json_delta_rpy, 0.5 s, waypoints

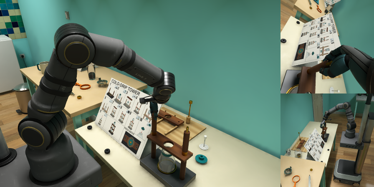R 465 -54 258, 0 0 -100, 56 83 0, 17, tips 12 23 104, 18 52 105, 3 53 105. Base. Camera -52 -550 708, 60 67 -44, 74 -67 -1

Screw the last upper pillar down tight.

{"arm": {"position": {"x": -1.3, "y": -0.7, "z": 0.0}, "rotation": {"roll": 0.1, "pitch": 0.0, "yaw": -56.4}, "grip": 0.01, "thumb": {"thumb_x": 4.4, "thumb_y": 14.7, "thumb_z": -4.3}, "index": {"index_x": -1.2, "index_y": -9.7, "index_z": -3.7}, "middle": {"middle_x": 0.0, "middle_y": -2.1, "middle_z": -1.1}}, "base": {"forward": 0.2, "left": 0.0, "turn_left": 0.0}}
